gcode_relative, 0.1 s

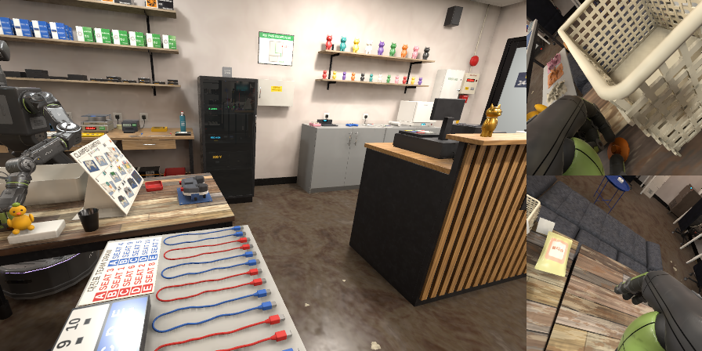R 424 -45 1106, 0 0 -100, 100 0 0, 96, tips 15 -12 123, 21 106 124, 4 106 125, -13 107 122, -28 104 102. L 632 428 747, 0 1 -100, -99 -13 0, 7, tips 17 -31 107, 18 -62 108, 6 -43 74, -10 -40 66, -21 -40 59. Base. Camera 1482 1250 1244, -94 9 -32, 8 100 4

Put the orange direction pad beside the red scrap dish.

T2 G91 G1 X0.0 Y0.0 Z0.0 A0.0 B0.0 C0.0 S5.7
T2 M100 (thumb) 0.2 -2.7 0.4
T2 M100 (index) 0.6 2.6 0.0
